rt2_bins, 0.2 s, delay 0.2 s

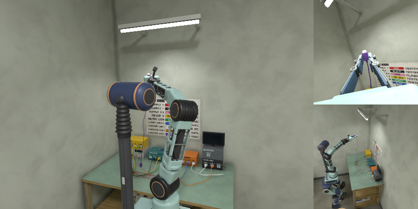R 511 274 1492, 86 49 15, 50 -87 0, 19. Base. Camera -753 -282 1510, 92 37 -15, 37 -93 -3

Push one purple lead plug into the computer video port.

0 128 110 143 123 137 120 255 128 128 128
